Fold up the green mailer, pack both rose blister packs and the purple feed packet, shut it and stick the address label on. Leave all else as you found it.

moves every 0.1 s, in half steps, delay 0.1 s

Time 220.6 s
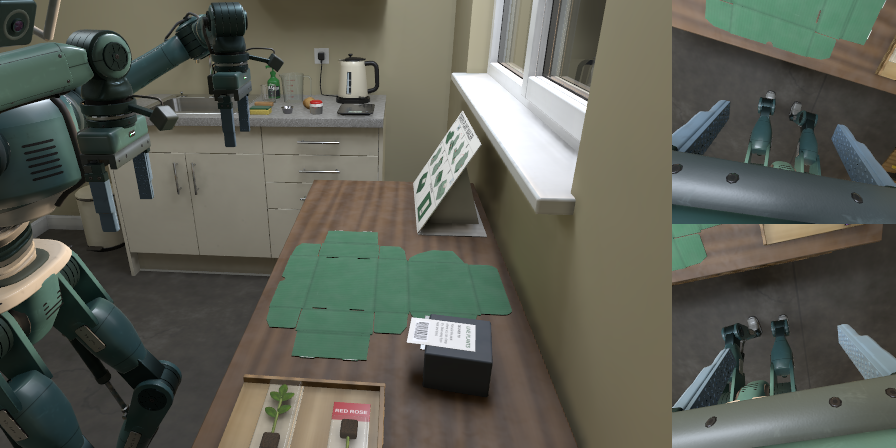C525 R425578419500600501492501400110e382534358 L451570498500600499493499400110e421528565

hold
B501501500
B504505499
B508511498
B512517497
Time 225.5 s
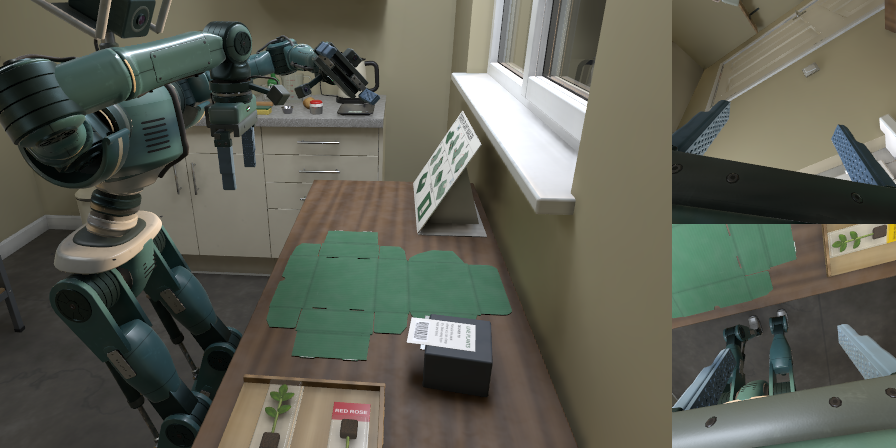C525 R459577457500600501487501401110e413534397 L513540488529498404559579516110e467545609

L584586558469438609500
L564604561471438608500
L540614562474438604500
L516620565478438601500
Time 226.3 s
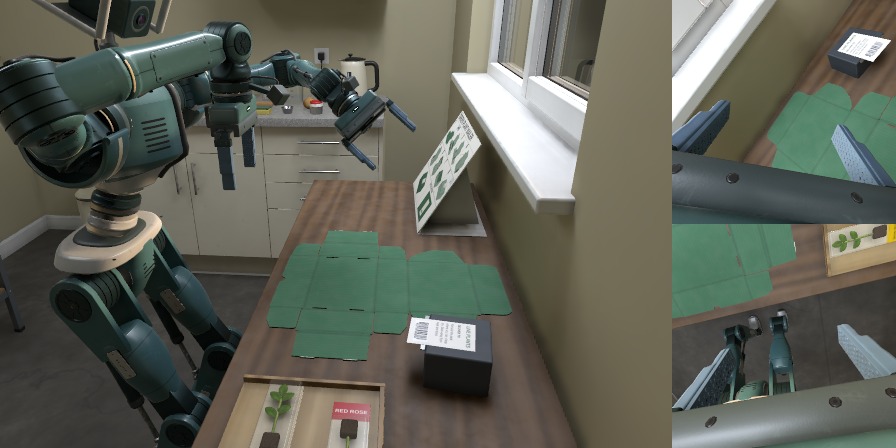C525 R459577457500600501487501401110e413534397 L531587516563563454422547459110e468555611

L458598588497436573500
L459590596500436566500
L460584602504438562500e489532524
L460576604505440558500e485534528
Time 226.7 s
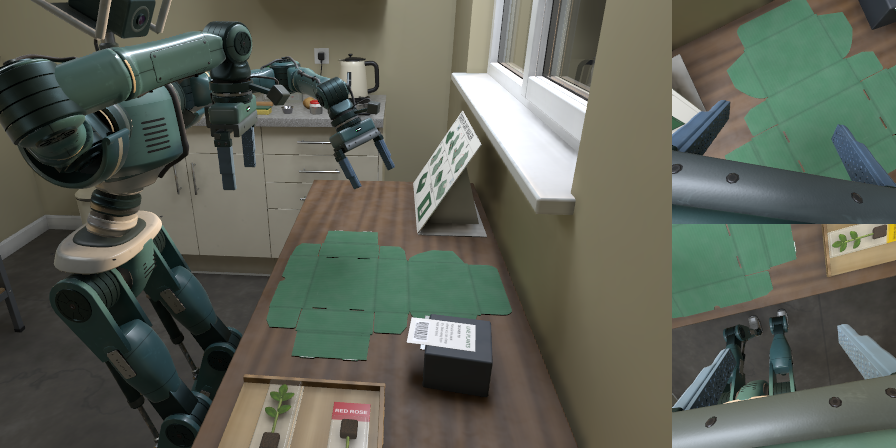C525 R459577457500600501487501401110e413534397 L522609536537590476437506423110e466560615

L464566599504444550500e483530528
L467554591505450542500e481528526
L469544578506458535500e483522524
L475534561505468528500e486516518
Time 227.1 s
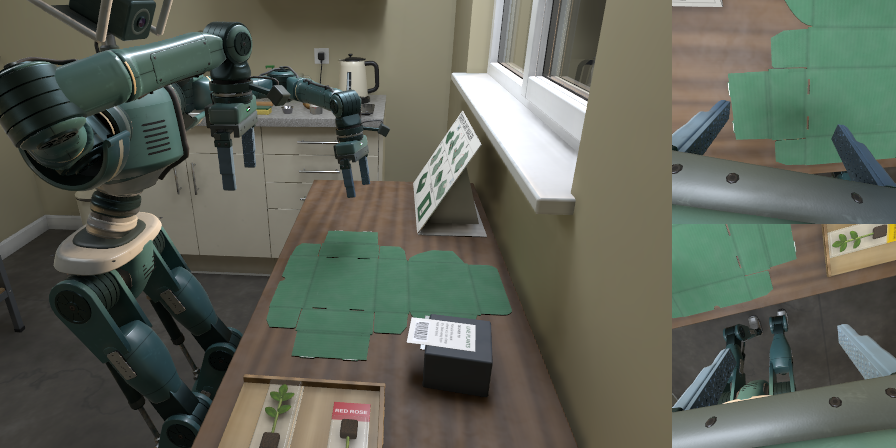C525 R459577457500600501487501401110e413534397 L514622556509599488473491404110e462566621

L483522540504478518500e491514511
L491510521501488510500e497506504
L495506509
hold
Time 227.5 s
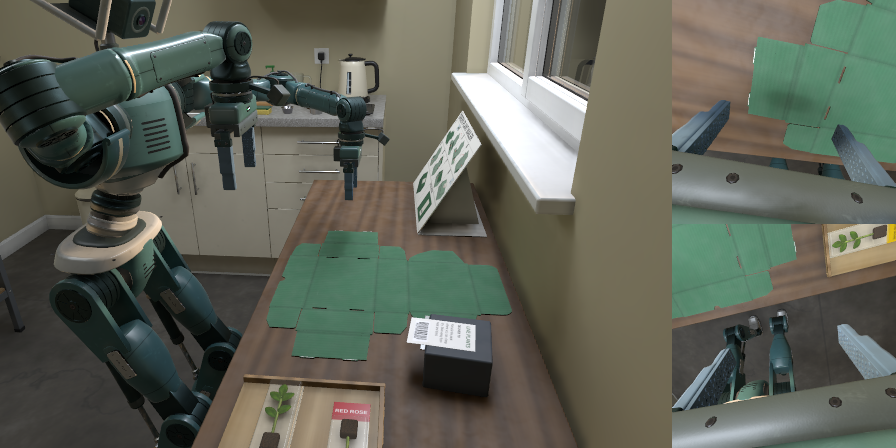C525 R459577457500600501487501401110e413534397 L511627564498600491488491401110e460568623

hold
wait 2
R499504506504504502500
R498508516509508505500
R495512527513512510500
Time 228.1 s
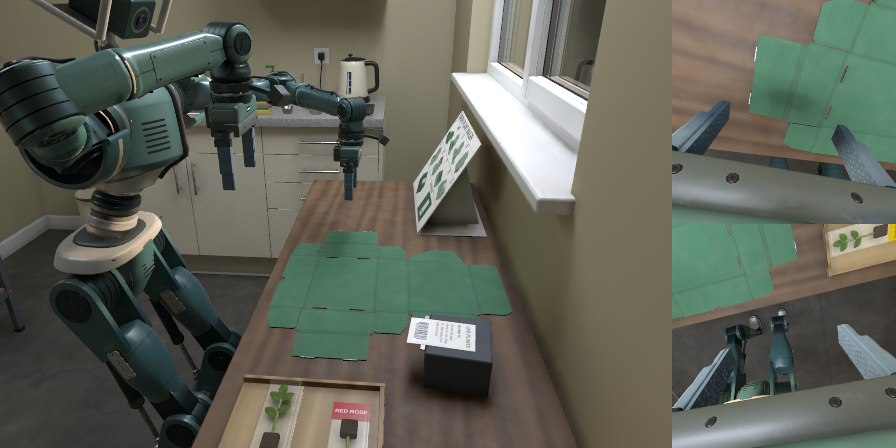C525 R459578457500600502486502401110e413535397 L511626564499600491488491401110e460568623

R494514537520518514500
R493518545526524519500
R493518555531532524500
R492516565534538530500
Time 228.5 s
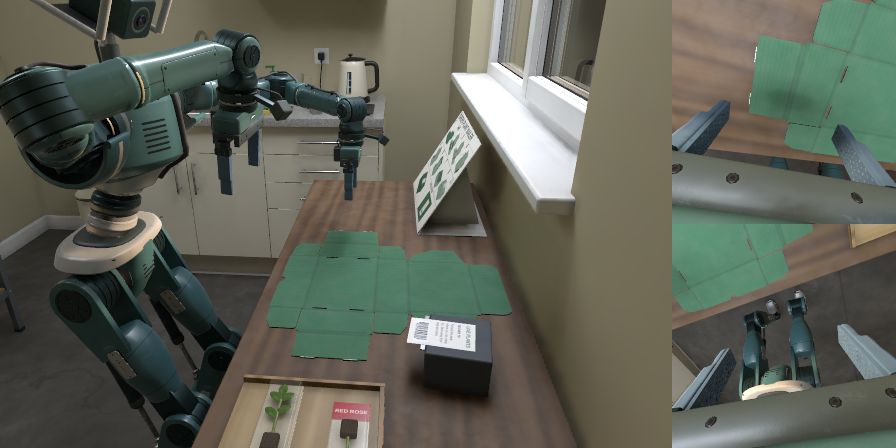C525 R458581465491598517472514405110e415537398 L511626564499600491488491401110e460568623

R493510573535546536500
R498504579538552546500
R506498582541560553500
R516494583540566564500
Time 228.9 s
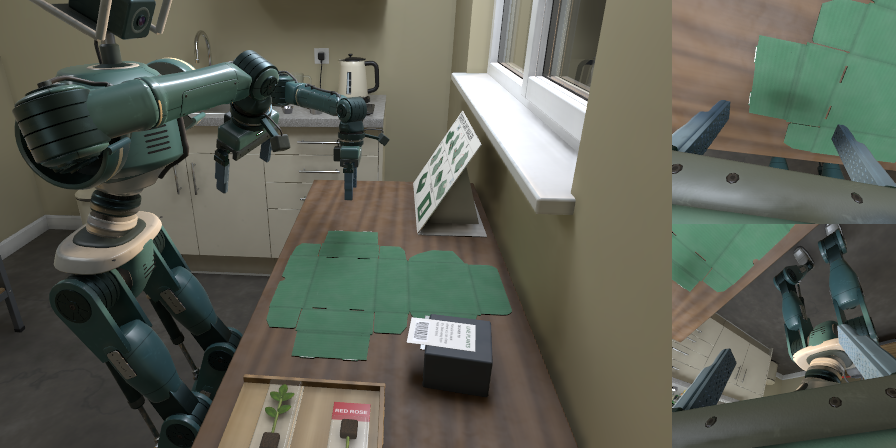C525 R457583483475582552432523430110e421544398 L511626564499600491488491401110e460568623

R530488581539572574500
R547486575536576584500
R566488562536580596500
R587496550535584607500
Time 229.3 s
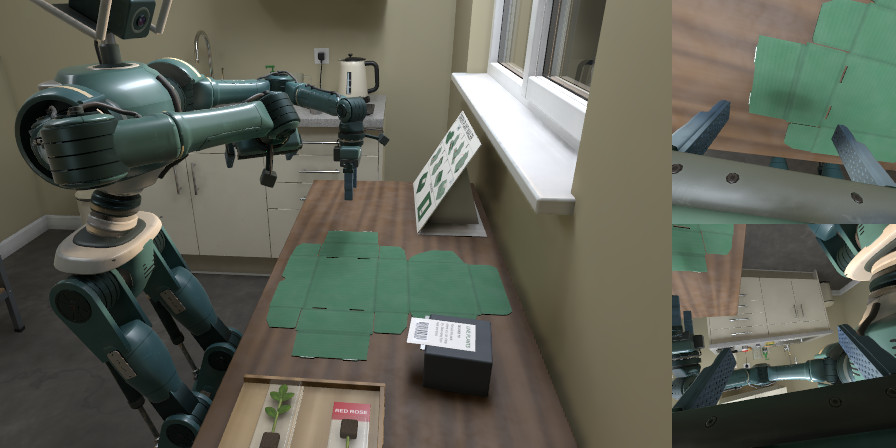C525 R465580499475546585403485480110e426552399 L511626564499600491488491401110e460568623

R605510532534584615500
R621528513535584621500
R630548494533584625500
R632568474533584625500
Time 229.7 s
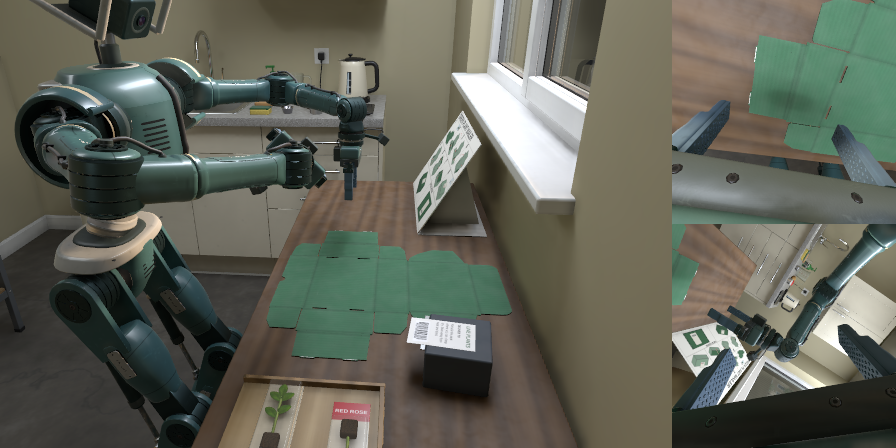C525 R489584505510513599451414517110e429563400 L511626564499600491488491401110e460568623

R622580459533584621500
R610584444534584615500
R595580434533582605500
R578570428529578591500
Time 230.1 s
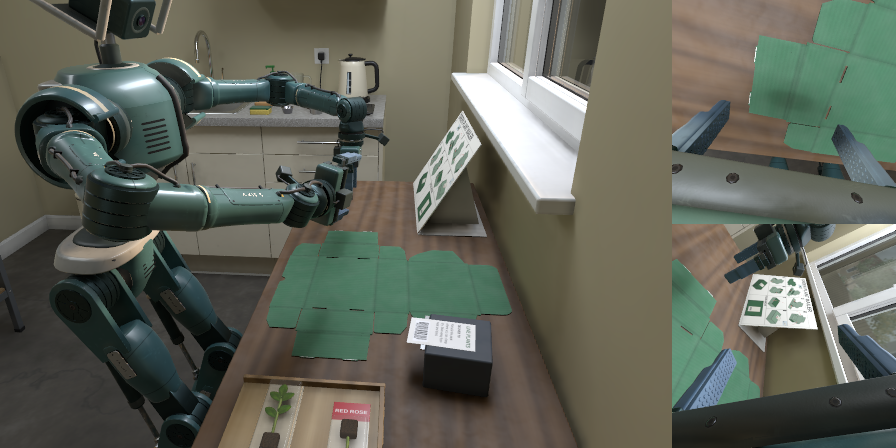C525 R511599497551516584533406499110e430568401 L511626564499600491488491401110e460568623

R561558426528578583500e505506505
R545546426527576573500e504498503
R529536426526576565500e504490502
R515530426525574557500e504488502
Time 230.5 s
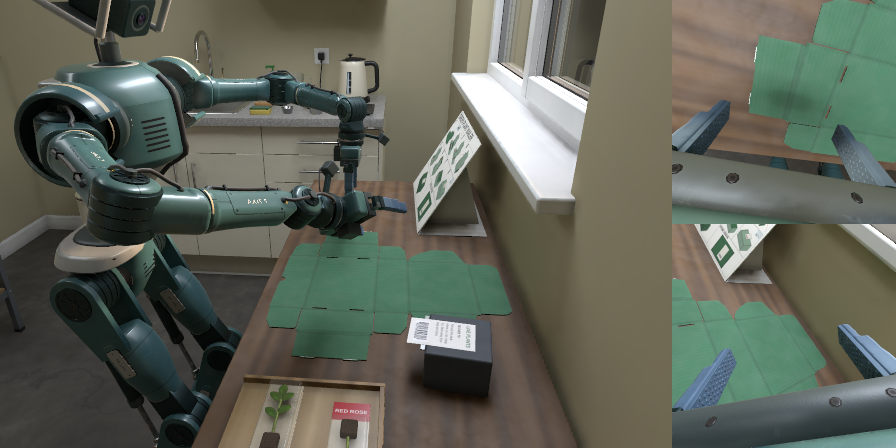C525 R525612481574541554567446449110e430569402 L511626564499600491488491401110e460568623

R503522427522574552500e504490503
R491524429520572548500e507490505
R480524434518568546500
R470524437514564545500
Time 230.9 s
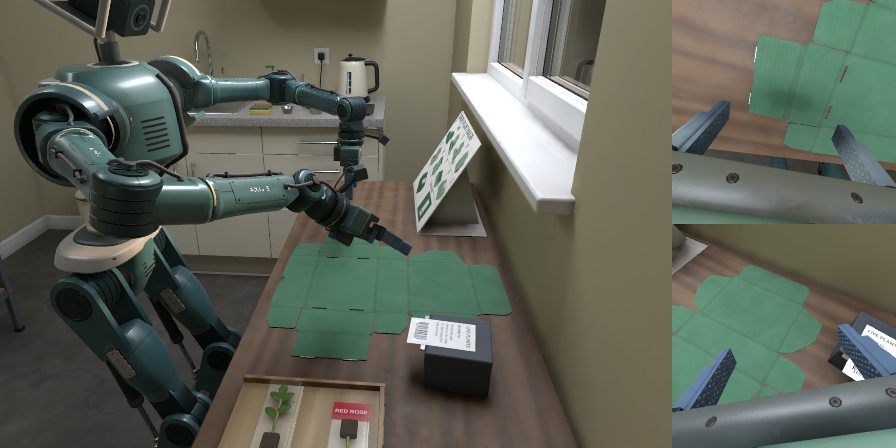C525 R526618465573565522542483411110e431567403 L511626564499600491488491401110e460567623

R461520442509558543500
R454520449505552544500
R447520458506542546500e507500505
R446518470506530546500e504504503
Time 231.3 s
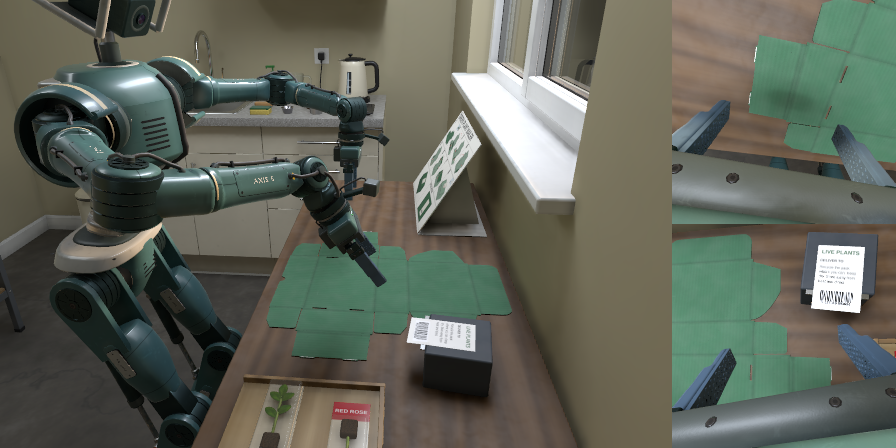C525 R517623453553585499502498400110e432565403 L511626564499600491488491401110e460568623

R447516482507518543500e504508503
R455510493509508537500e502510504
R460508499508502533500
R466506502509498527500
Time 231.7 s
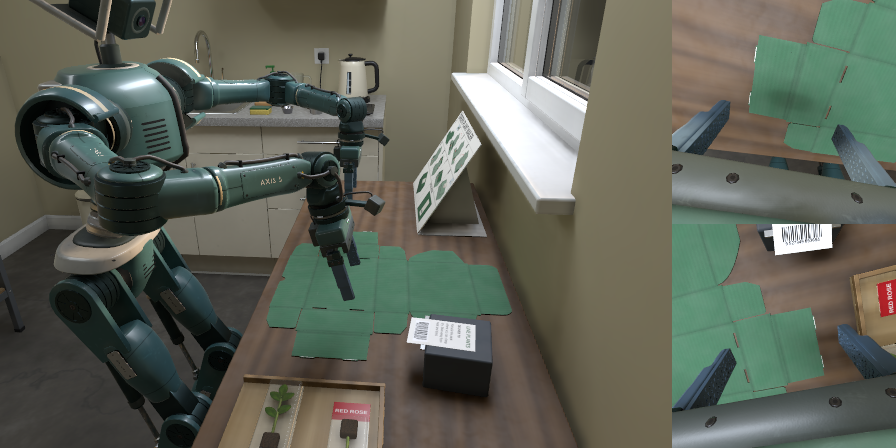C525 R505626449520598500486502401110e433567404 L511626564499600491488491401110e460567623

R472504505511496523500
R478498505508496517500
R482498504508496513500
R488498503505498509500
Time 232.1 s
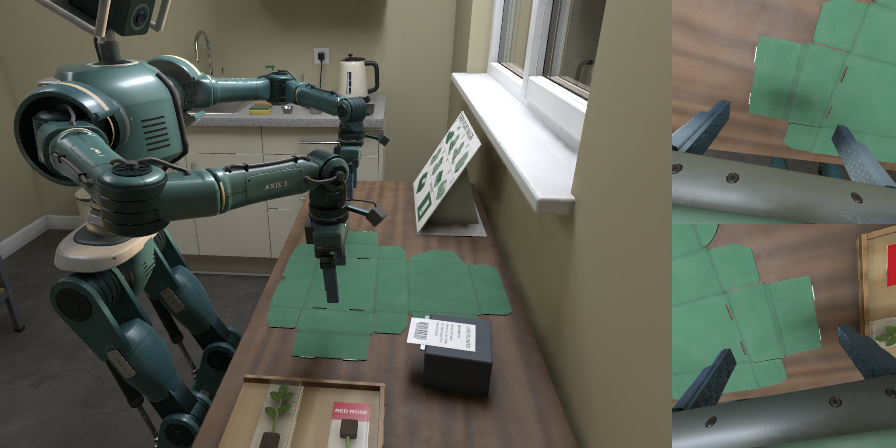C525 R499627450504600507487507401110e433567404 L511626564499600491488491401110e460567623

hold
hold
R500500500
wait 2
R499536488500500500470 L501536510502500500470
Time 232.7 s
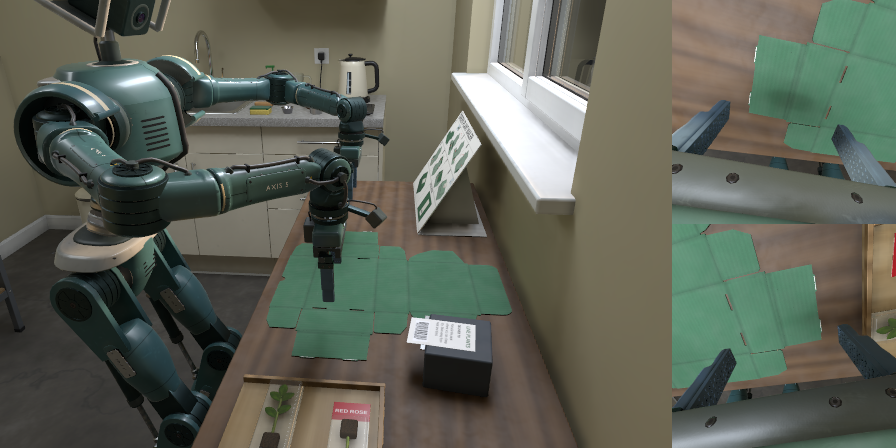C525 R498626450501600508488508401110e433567404 L511626564499600491488491401110e460567623

R497572478 L502572520
R496582480 L502582516
R497574490 L501574508
R500572496500500500500 L498572502500502498500
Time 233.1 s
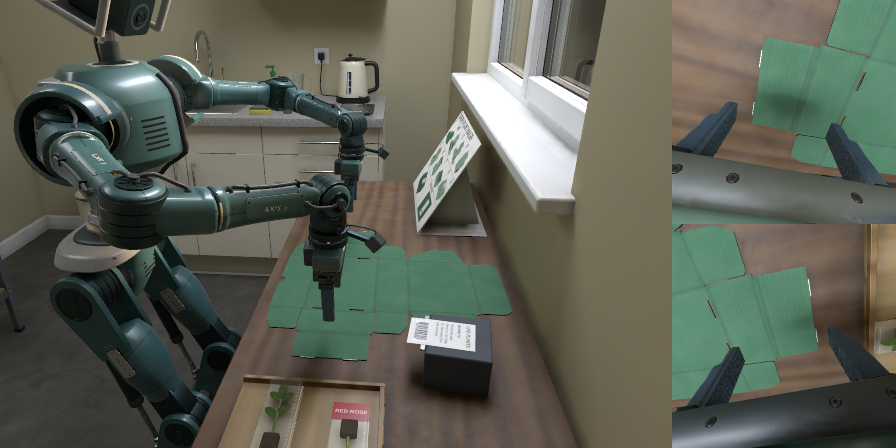C525 R497640447501600508488509401081e432574404 L512640567499600492488492401087e460574623

R500568500 L500566500
R500542500 L500540500
hold
hold
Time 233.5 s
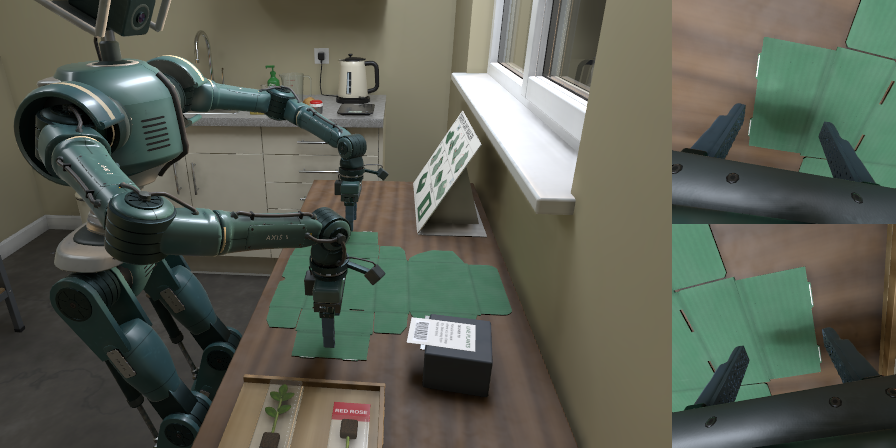C525 R497652446501600509488509401080e432578406 L511652567499600492487492401080e460578622

hold
R500530500 L508528499
R502558500 L512554499498498502500
R502558500 L508554497
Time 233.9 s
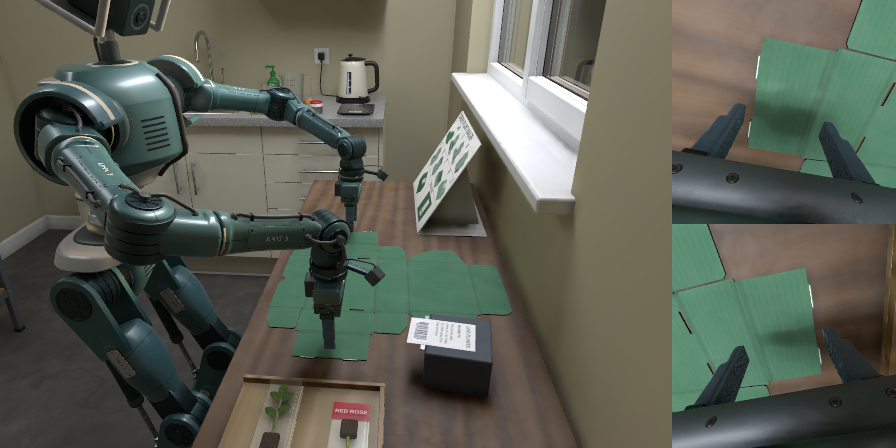C525 R497656447501600509488509401080e433581407 L512655567499600492487492401080e460581620

R502534500 L502532498
R498514500 L498516500
R498516500
L498514500
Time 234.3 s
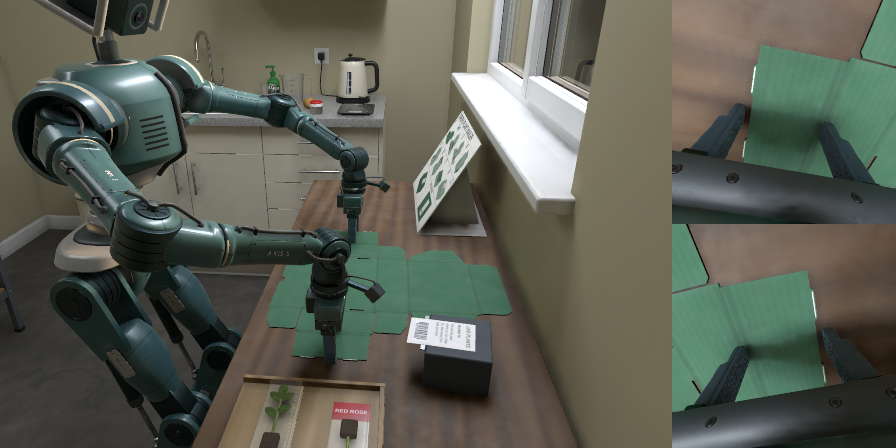C525 R498661446502600508488508401080e433583408 L513660567500600492488492401080e460582618

hold
R498514500504500502500e500500496 Le500502504
Re500502496
hold
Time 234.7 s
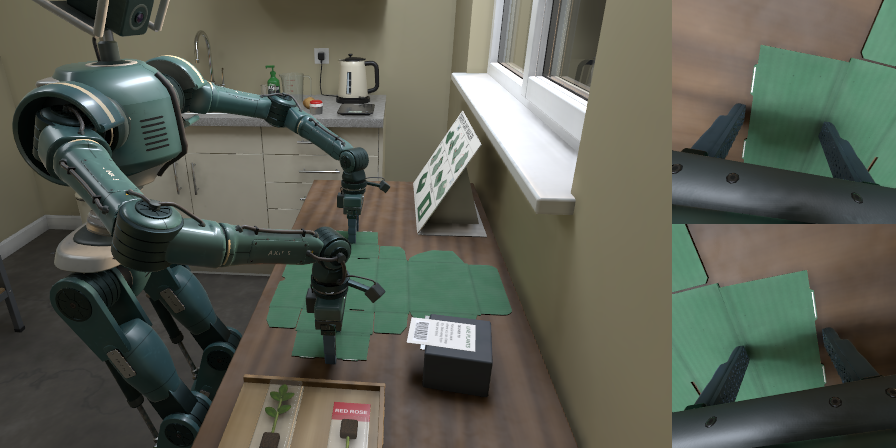C525 R498661446501600507487507401079e434582408 L513660567500600493488493401080e461582618

R498512500e493512495 L500512500e497512506
Re493516493 Le495518509
Re493520491 Le495520509
Re493520491 Le495518509
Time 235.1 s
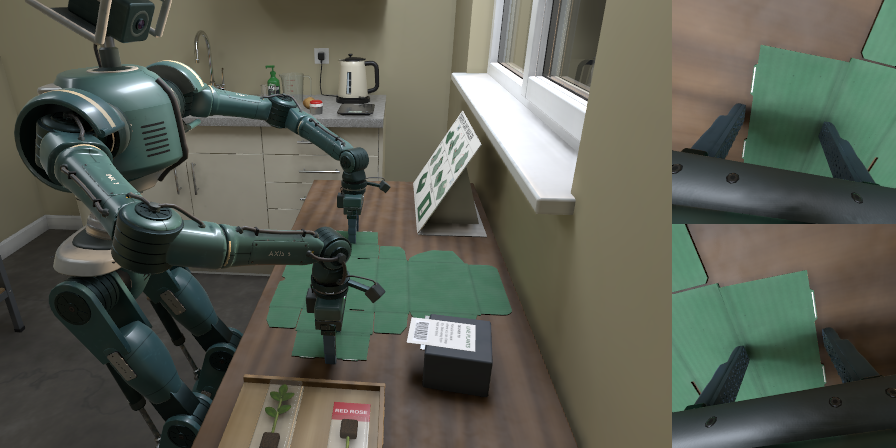C525 R498661446501600507487507401079e434583408 L513660567499600493488493401080e461583619

Re493522491 Le495522511
Re493524491 Le495524511
Re493526491 Le495526511
Re493528491 Le495528511
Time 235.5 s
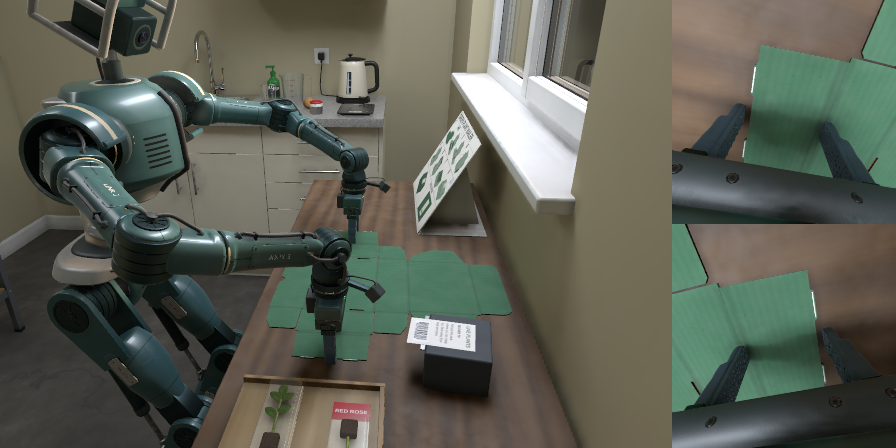C525 R498661446501600507488507401080e433587406 L513660567499600493488493401080e461587620

Re493530491 Le495530511
Re493532491 Le495530511
Re493532491 Le495530511
Re493532491 Le495532509
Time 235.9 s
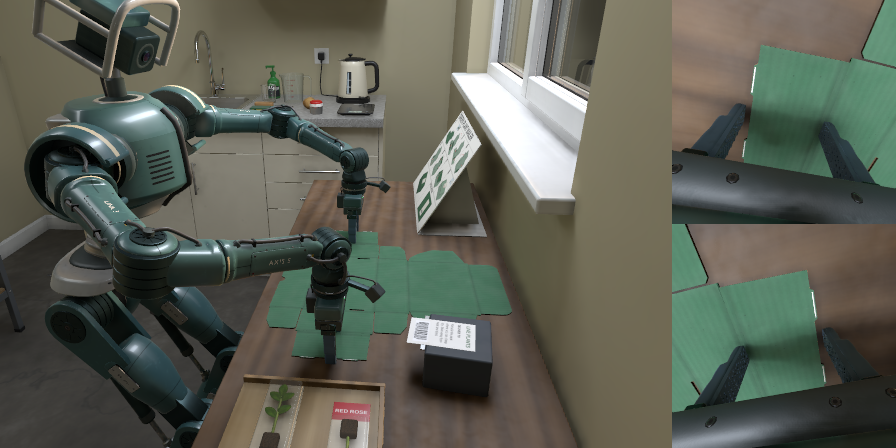C525 R497661446501600507488507401079e433592405 L513660567499600493488493401080e461592622

Re493530493 Le495532509
Re493530493 Le495530509
Re493530493 Le497530506
Re495530495 L502512500e497528506
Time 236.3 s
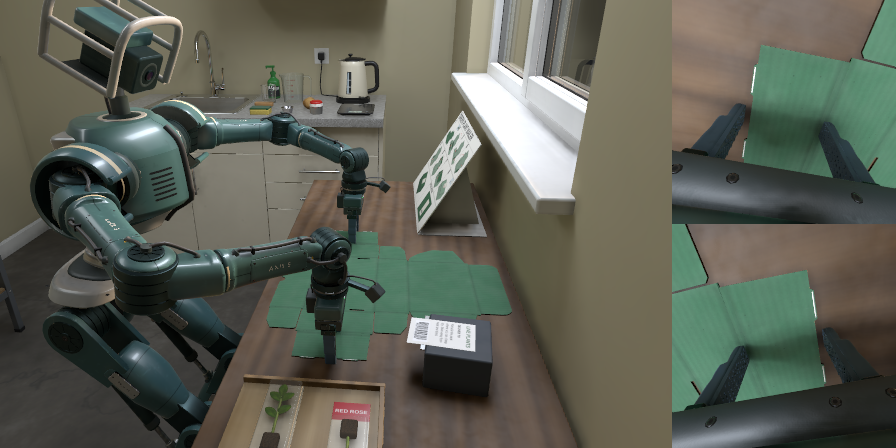C525 R497661446501600507488507401079e432599404 L513660567499600493488493401080e460599623

Re495526495 Le495526507
R500514502e495524495 Le495526505
Re495522495 Le497522504
L502514500
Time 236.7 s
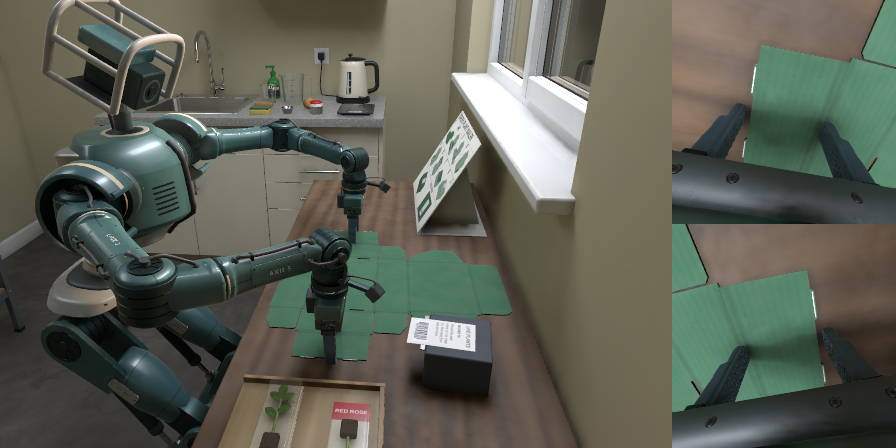C525 R497661446501600507488507401080e432603403 L513660567499600493488492401080e460603623

Re493518495 Le497516504
hold
R500516500
hold
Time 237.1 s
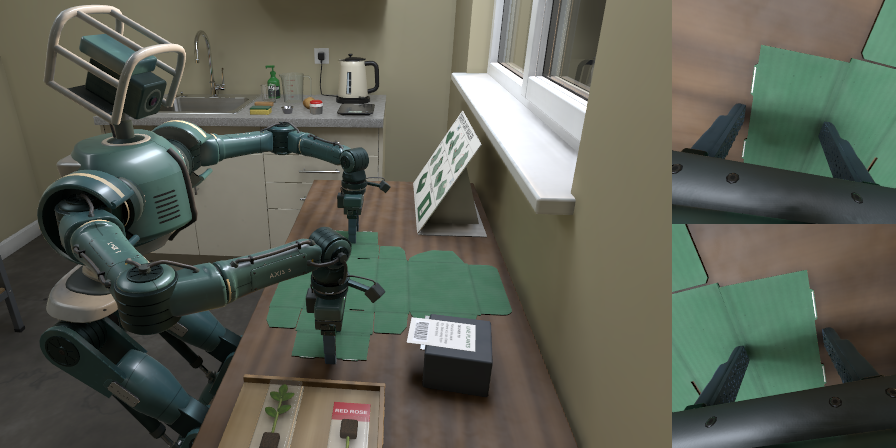C525 R497661446501600507488507401080e432605403 L513660567499600493488492401080e461605623

hold
R500514502
R501510506 L502510496
R501508512 L501508490
R502504516 L500504486
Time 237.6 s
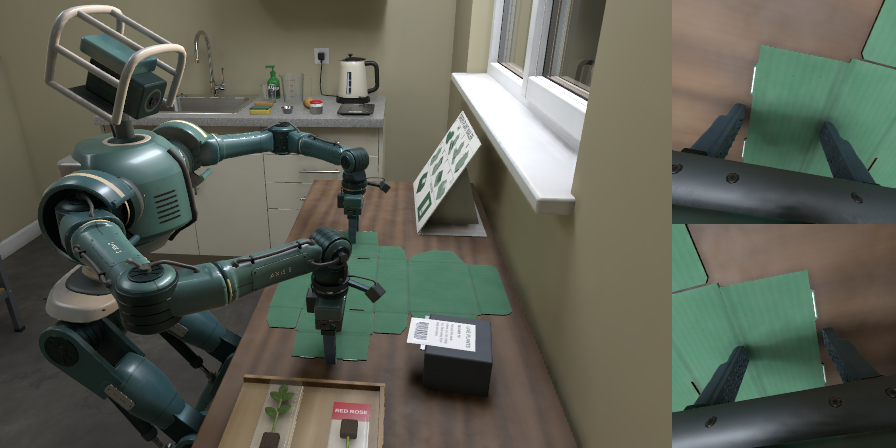C525 R497661446501600507487507401080e432605403 L513660567499600493488493401081e461605623

R502498520506500499500 L500498482
R502490514 L499490488
R499480510 L499480492
R499472510 L497472490
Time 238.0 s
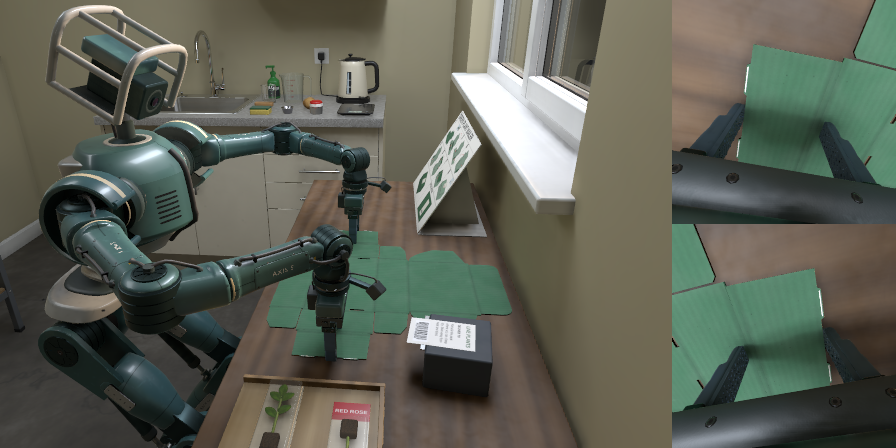C525 R498659448501600508487508401081e433605404 L513658565498600492488492401081e461604623

R501468510 L499470488
R502464514 L498466484
R502462520 L498462482
R503462526 L497462476
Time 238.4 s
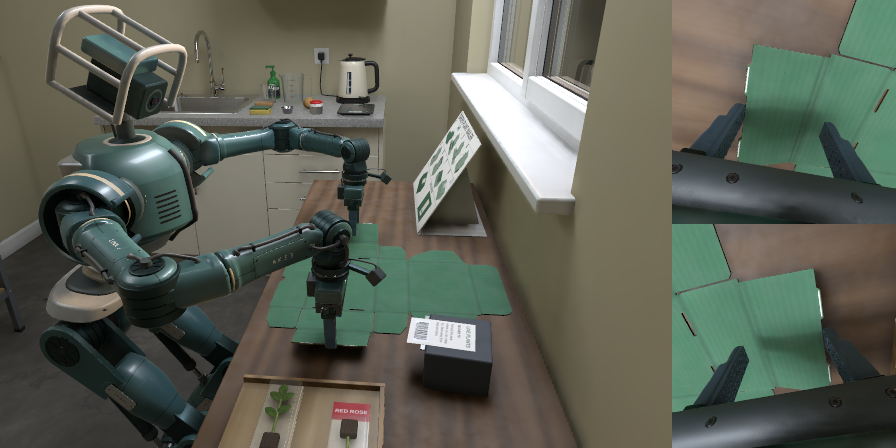C525 R498651450501600508487508401081e434602405 L513651563498600492488492401081e462602622

R504466530 L496466470
R505468538 L495468462
R505472544 L495472456
R506478546 L494478452
